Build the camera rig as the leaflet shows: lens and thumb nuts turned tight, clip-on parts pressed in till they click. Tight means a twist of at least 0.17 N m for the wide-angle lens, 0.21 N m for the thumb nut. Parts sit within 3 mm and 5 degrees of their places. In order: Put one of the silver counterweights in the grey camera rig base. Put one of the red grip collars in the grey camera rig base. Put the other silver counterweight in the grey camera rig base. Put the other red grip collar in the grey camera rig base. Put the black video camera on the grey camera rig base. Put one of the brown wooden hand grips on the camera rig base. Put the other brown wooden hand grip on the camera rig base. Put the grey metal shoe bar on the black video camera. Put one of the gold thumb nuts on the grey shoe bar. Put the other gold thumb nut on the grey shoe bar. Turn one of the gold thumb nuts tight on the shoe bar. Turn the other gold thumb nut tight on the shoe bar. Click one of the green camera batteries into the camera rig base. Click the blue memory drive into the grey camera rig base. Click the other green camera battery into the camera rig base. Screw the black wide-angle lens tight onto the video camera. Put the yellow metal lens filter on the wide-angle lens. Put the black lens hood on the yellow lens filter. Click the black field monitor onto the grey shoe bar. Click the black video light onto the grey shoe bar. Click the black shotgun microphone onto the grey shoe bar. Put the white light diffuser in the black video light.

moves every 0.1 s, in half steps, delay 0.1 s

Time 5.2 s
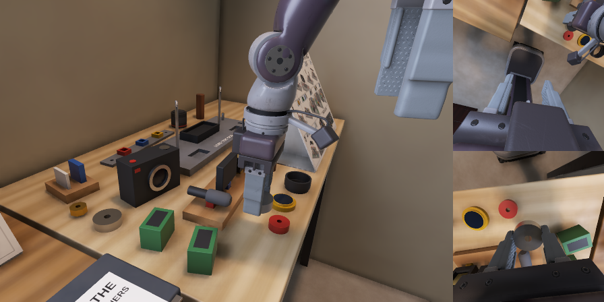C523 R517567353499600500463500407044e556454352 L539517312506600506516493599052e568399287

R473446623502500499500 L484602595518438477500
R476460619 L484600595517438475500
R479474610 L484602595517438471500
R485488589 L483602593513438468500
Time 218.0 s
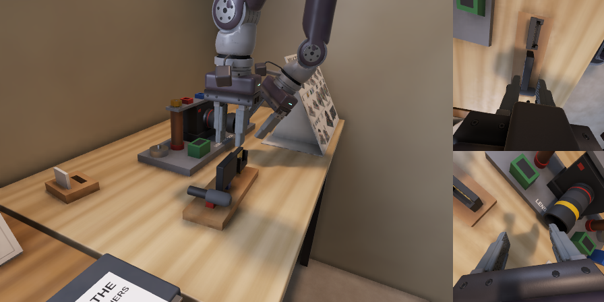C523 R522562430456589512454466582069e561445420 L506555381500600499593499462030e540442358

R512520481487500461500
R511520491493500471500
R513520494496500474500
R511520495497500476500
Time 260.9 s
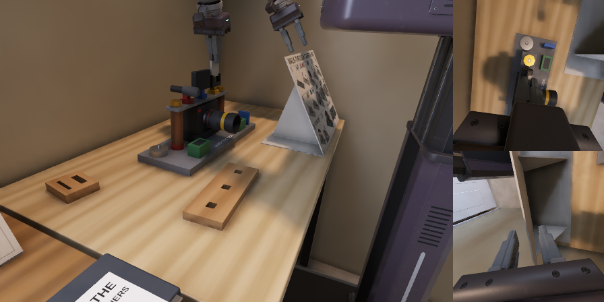C523 R563515501546586478422551537037e553401498 L494527473512596525590500456005e519424419

L502516499
L502530499
L502534499
L502526499
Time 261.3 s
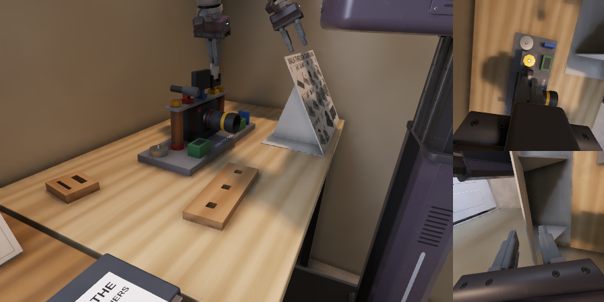C523 R563515501546586478422551537037e553401498 L494530473512596525590500456005e519426420

L502516499
hold
hold
hold
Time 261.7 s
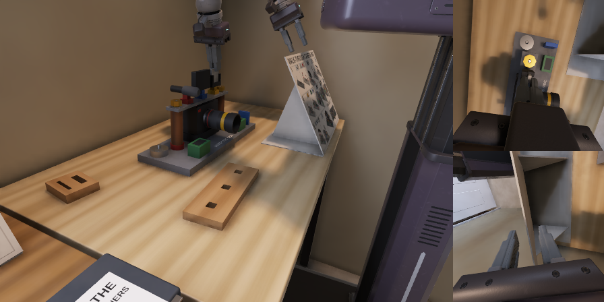C523 R563514501546586478422551537037e553401498 L494533473512596525590500456005e518428421

R509514492
R519526485501502502500
R524534482
R524536485
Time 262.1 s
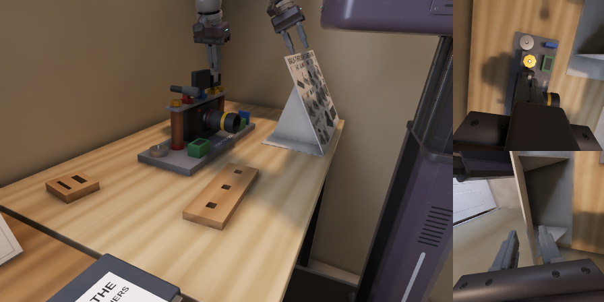C523 R565517500545586477422550537037e553402499 L494533473512596525590500456005e518428421

R517532489
R512526492
R508516495
hold
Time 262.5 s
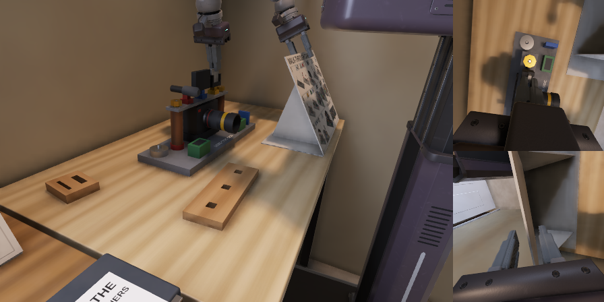C523 R569524498545586477422550537037e551407502 L494533473512596525590500456005e518428421

hold
R499500498500500500464
hold
hold
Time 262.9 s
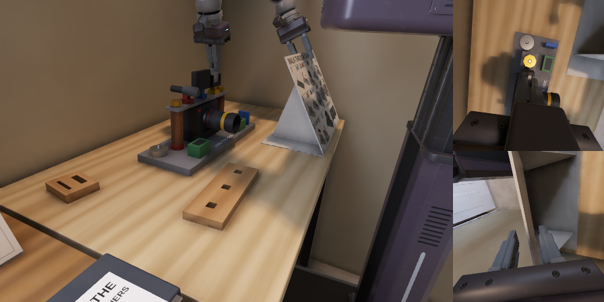C523 R569524498545586477422550537028e551407502 L494533473512596525590500456005e518428421

hold
hold
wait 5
R501496494 L502508496500500500511
R500492493
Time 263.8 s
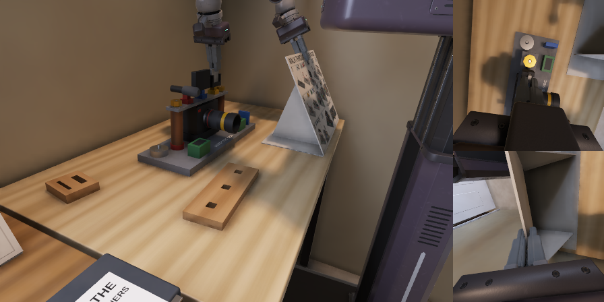C523 R569524498545586477422550538007e551407502 L494533473512596525590500456005e518428421

R495486484 L501506497
R487484473
R478488455 L501494497
R472494437 L501482497
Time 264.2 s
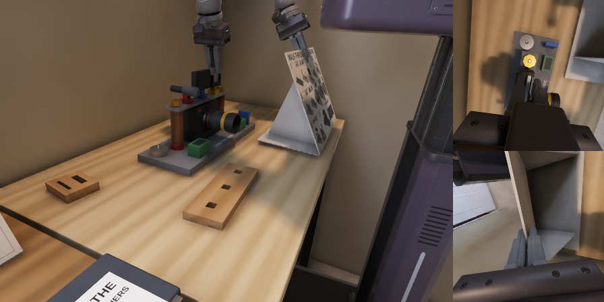C523 R567521494544587477422550538007e551405499 L494533473512596525590500456016e518429421

R468498428 L501460497e510472489
R468500428 L502442496e515464483
R471502433500502500500 L504432495
R476504444 L503436498
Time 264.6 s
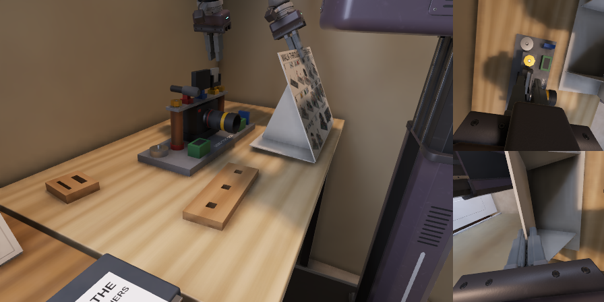C523 R560521480545587478422550538007e545404488 L494523473512596525590500456016e520424418

R484510463 L502452499
R492518479 L502474499
R496518490 L500488500
R501514497
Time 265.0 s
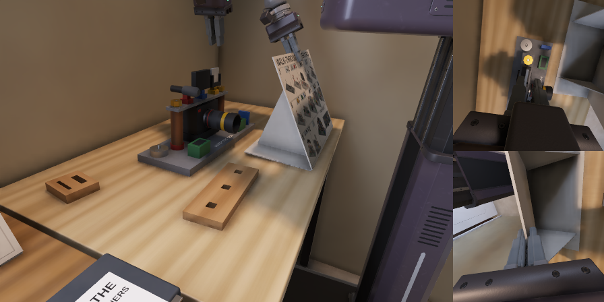C523 R556523473545587477422550538007e540405482 L494514473512596525590500456016e522417416

R503510498
hold
hold
hold
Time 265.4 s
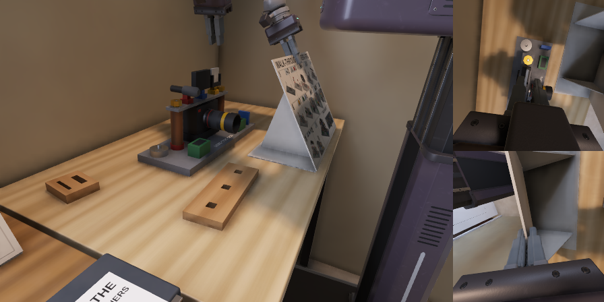C523 R556524473545586477423550538007e539407482 L494514473512596525590500456016e522417416

R503504498500500500529
hold
R501504497
hold
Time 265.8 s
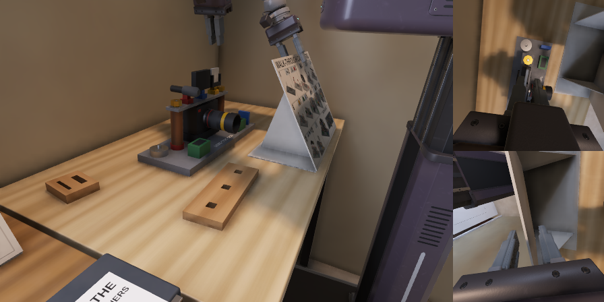C523 R557525473545586477423550538036e539407482 L494514473512596525590500456016e522417416

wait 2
R500500500
R498494501
R492484503
R481462507501500502500
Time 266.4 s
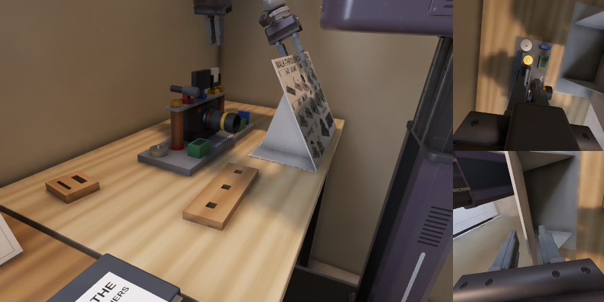C523 R556524473545586477423550538036e539407482 L494514473512596525590500456016e522417416

R465442515504500507500
R436434522514500529500
R411434528525502550500
R412442525527502554500
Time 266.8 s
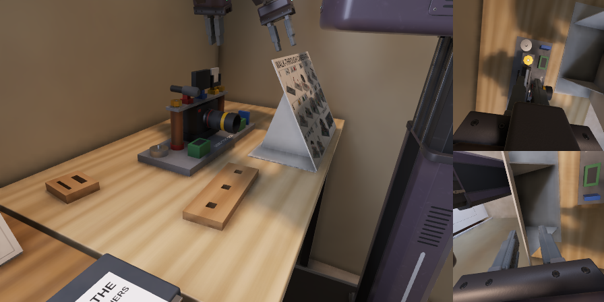C523 R545512477531594484416535541036e548396479 L494514473512596525590500456016e522417416

R426452521523500547500
R450468515516500533500
R472482508509500518500
R488494503504500507500
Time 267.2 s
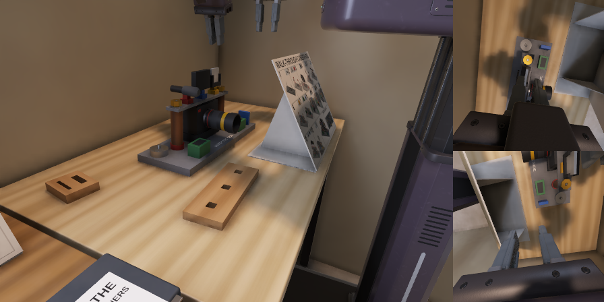C523 R531502482502600498411503545036e561386472 L494514473512596525590500456016e522417416

hold
hold
hold
hold
hold
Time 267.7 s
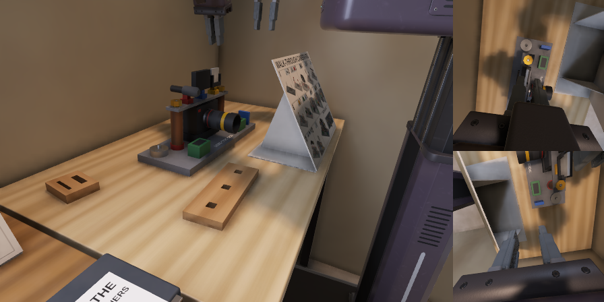C523 R530502482500600499411501545036e562385471 L494514473512596525590500456016e522417416

hold
R502504499
hold
hold
hold
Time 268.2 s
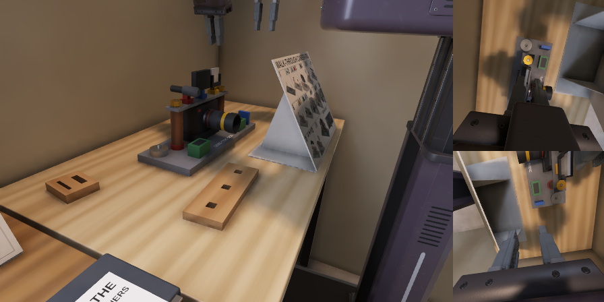C523 R530502482501600499411501545036e562385471 L494514473512596525590500456016e522417416

hold
hold
hold
hold
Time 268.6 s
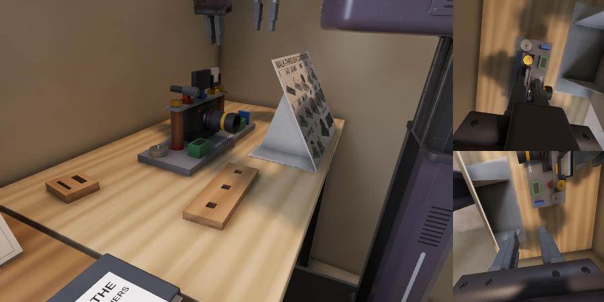C523 R530502482501600499411501545036e562385471 L494514473512596525590500456016e522417416

hold
hold
hold
hold
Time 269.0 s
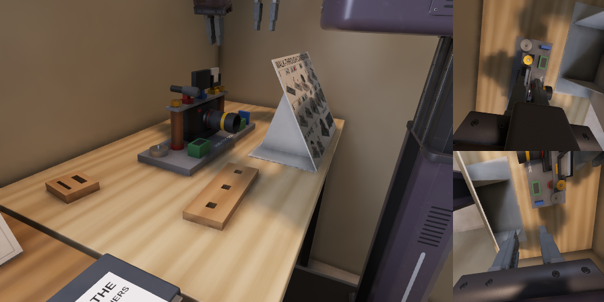C523 R530502482501600499411501545036e562385471 L494514473512596525590500456016e522417416

done
